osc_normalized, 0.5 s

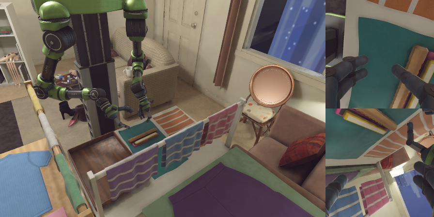R 336 -1 199, 41 73 -54, -74 61 26, 103, tips 0 -60 146, 12 60 147, -12 60 147. L 262 163 75, 3 1 -100, 99 12 3, 35, tips 0 27 146, 12 -26 147, -12 -26 147. Base. Camera 1210 -451 1004, -62 51 -59, 60 80 5

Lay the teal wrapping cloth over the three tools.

[-0.132, -0.057, -0.186, -0.399, 0.029, 0.245, -0.37, 0.000, 0.047, 0.000, 0.000, -0.049, -0.001, 0.000, -0.049, -0.001, -0.031, 0.022, -0.014, -0.001, 0.010, 0.014, 0.43, 0.000, 0.000, 0.000, 0.000, 0.000, 0.000, 0.000, 0.000, 0.000, 0.000, 0.000, 0.000]
